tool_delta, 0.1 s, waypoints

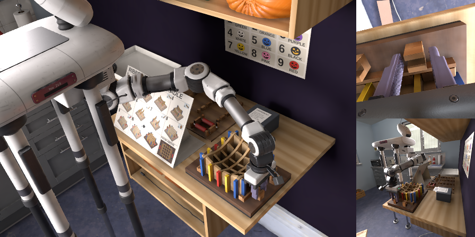R 173 976 795, 0 100 0, -73 0 -68, 36. Base. Camera 1034, -7 62 78, 99 11 0

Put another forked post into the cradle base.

R500500483500500500500 B500500500
